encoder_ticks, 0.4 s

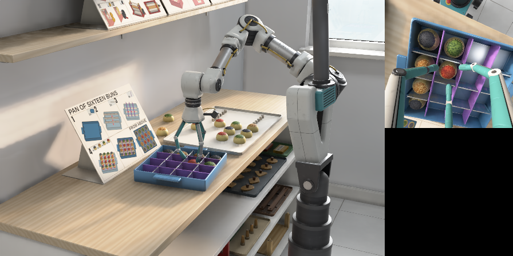R joints 125 3 -110 113 113 -63 10, 433 143 57, 0 0 -100, 2 100 0, 55, tips 0 -34 199, 30 17 199, -29 17 199. Torso joints 287. Base. Camera -609 1709 821, 53 -79 -33, -83 -55 0
3471,2079,794,3333,3334,1326,2164,55,0,-34,199,30,17,199,-29,17,199,287,0,0,2048

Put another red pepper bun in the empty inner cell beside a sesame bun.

3498,2188,779,3397,3339,1311,2114,56,0,-35,199,30,17,199,-30,17,199,287,0,0,2048
